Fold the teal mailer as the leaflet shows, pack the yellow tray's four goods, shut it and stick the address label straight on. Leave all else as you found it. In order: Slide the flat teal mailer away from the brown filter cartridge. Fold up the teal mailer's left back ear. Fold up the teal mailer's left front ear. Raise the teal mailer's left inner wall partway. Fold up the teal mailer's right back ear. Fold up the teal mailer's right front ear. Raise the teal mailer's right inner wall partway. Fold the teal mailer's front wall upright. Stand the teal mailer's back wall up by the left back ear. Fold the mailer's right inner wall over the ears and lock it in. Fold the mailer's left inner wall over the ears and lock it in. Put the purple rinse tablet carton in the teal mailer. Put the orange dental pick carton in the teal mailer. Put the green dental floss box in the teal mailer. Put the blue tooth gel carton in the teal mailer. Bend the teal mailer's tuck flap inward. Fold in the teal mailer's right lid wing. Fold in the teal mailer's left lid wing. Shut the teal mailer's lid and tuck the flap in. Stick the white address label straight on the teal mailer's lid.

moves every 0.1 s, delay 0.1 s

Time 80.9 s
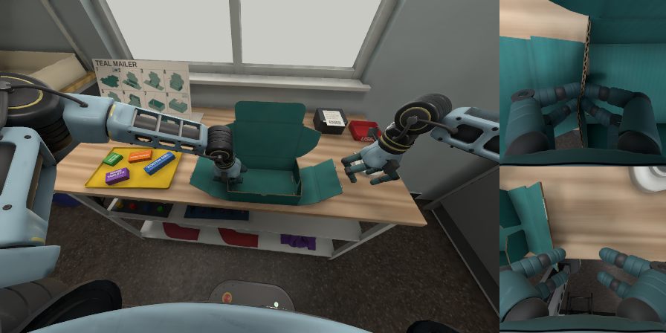C551 R581601323494600500599506491039t519472612i519528612m481528612r481472612e621538256 L482621338502597523600500491000t519506608i519493608m481489626r481504624e416535303 E506550

R513521501500500501500
R517533501500499503500
R515538501501499505500
R506538501501499507500
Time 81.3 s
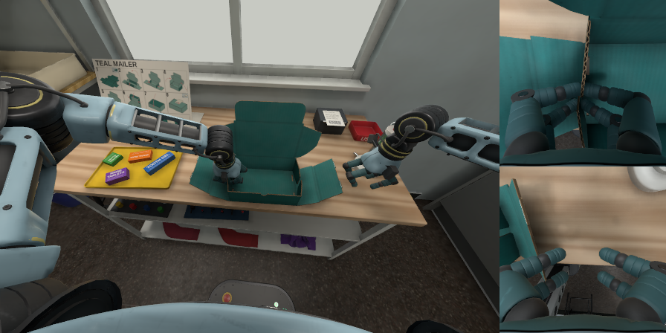C551 R586611324491600500599509492039t519472612i519527612m481528612r481472612e622541255 L482621338502597523600500491000t519506608i519493608m481489626r481504624e415535303 E506550

R495535501501500508500e500509503
R485526501502500511500e499506504
R478512501502500514500
R473498501502500518500
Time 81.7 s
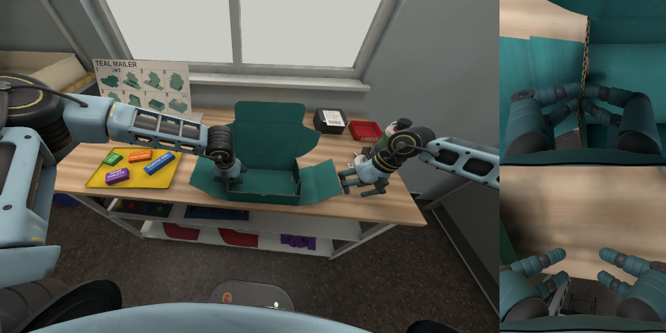C551 R582620324478598501597522493039t519472612i519527612m481528612r481472612e622544256 L482621338502597523600500491000t519506608i519493608m481489626r481504624e415535303 E506550

R468490502502500520500
R464487502502500521500r500501499
R461486502502500521500
R459486503502501521500
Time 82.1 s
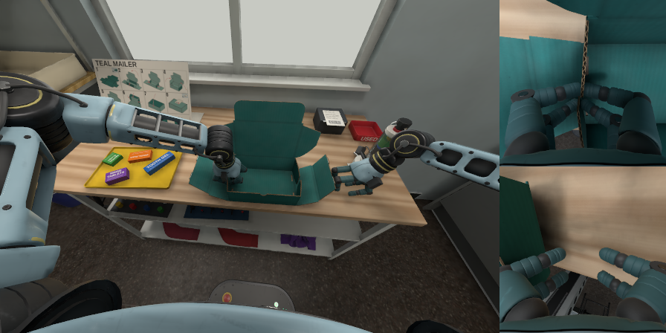C551 R571616325455589503589545493039t519472612i519527612m481528612r481472612e623546255 L482621338502597523600500491000t519506608i519493608m481489626r481504624e415535303 E506550

R458487503502501521500
R458489503502500521500
R459491502502500521500
R461493502502500518500
